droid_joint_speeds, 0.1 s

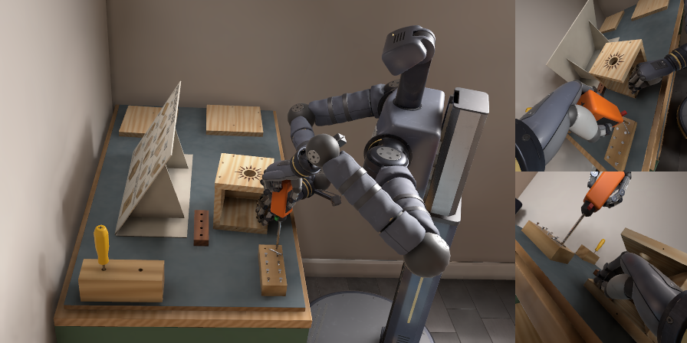R joints 68 -1 -106 112 -25 -60 94, 351 268 39, 41 63 -66, 35 56 75, 0, tips 14 52 121, 22 57 126, 3 55 127, -12 50 122, -28 49 109. L joints 92 115 -57 131 116 -79 -1, 293 386 215, 0 -3 -100, -92 39 -1, 36, tips 14 -19 124, 23 -70 125, 6 -70 125, -10 -43 56, -22 -42 51. Torso joints 622. Base. Camera 60 1582 1093, 20 -81 -55, -95 -29 8

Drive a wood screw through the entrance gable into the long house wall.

[0.00, 0.00, 0.00, 0.01, 0.00, -0.01, -0.01, 1.00, 0.000, 0.000, 0.000, 0.000, 0.000, 0.000, 0.000, 0.000, 0.000, 0.000, 0.000, 0.000, 0.000, 0.000, 0.000, 0.01, 0.00, 0.01, 0.01, 0.01, -0.01, 0.00, 0.78, 0.000, 0.000, 0.000, 0.000, 0.000, 0.000, 0.000, 0.000, 0.000, 0.000, 0.000, 0.000, 0.000, 0.000, 0.000, -0.001, 0.000, 0.000, 0.00]
